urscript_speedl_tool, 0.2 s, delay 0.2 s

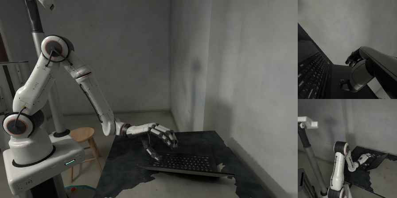R 59 438 601, 60 65 -47, 74 -67 2, 72, tips 21 20 177, 30 113 178, 6 113 178, -18 114 173, -39 117 155. Camera 562, -1 30 95, 100 4 0

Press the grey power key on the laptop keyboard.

speedl(in_tool([0.080, -0.061, -0.025, -0.01, 0.06, -0.09]), a=5)
rq_move(120)
set_thumb([0.000, 0.000, 0.000])
set_index([0.000, 0.000, 0.000])
set_middle([0.000, 0.000, 0.000])
set_ring([0.000, 0.000, 0.000])
set_little([0.000, 0.000, 0.000])
